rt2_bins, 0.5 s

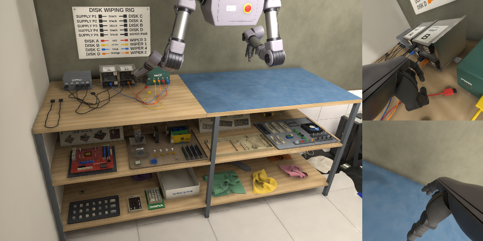R 321 -321 188, 0 0 -100, 94 -34 0, 96, tips 15 -12 123, 26 105 124, 5 106 125, -16 106 122, -40 102 103. L 307 445 48, 16 -7 -99, -31 -95 1, 5, tips 16 -32 108, 22 -61 109, 5 -44 74, -11 -40 66, -27 -38 60. Base. Camera -1477 660 736, 85 -24 -47, -25 -97 3

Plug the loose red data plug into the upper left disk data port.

0 128 128 128 128 128 128 0 128 128 128 128 128 128 128 128 128 128 128 128 128 128 128 129 116 115 128 128 128 242 128 128 128 128 128 128 128 128 128 128 128 128 128 128 128 128 128 128
